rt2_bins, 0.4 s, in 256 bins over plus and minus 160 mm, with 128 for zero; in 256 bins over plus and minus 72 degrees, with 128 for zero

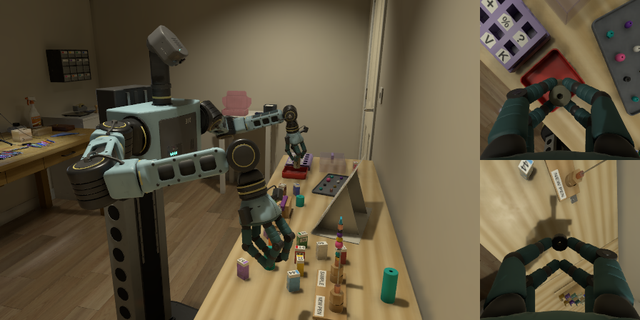R 581 -321 172, 34 -6 -94, 93 -16 34, 18, tips 19 -17 130, 19 17 131, -19 6 127, -19 -7 127. L 302 657 99, 12 22 -97, 88 -48 0, 6, tips 19 11 130, 19 -11 130, -19 -12 130, -19 12 130. Base. Camera 826 -926 575, -45 85 -28, 89 46 -1

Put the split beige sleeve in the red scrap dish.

0 128 128 128 128 128 128 246 128 128 128 128 128 128 128 128 128 128 128 128 126 129 106 128 128 128 255 128 128 128 128 128 128 128 128 128 128 128 128 128 128 128
